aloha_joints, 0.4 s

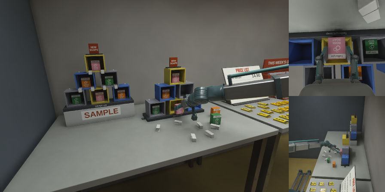R joints -38 75 143 145 -52 -40 69, 805 447 75, 82 0 -58, 0 100 0, 50. Torso joints 706. Base. Camera 75 904 400, 92 -27 -27, -30 -95 -4
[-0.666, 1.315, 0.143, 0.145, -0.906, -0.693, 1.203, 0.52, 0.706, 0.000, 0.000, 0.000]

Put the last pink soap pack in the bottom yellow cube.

[-0.646, 1.321, 0.152, 0.153, -0.887, -0.682, 1.170, 0.48, 0.706, 0.000, 0.000, 0.000]
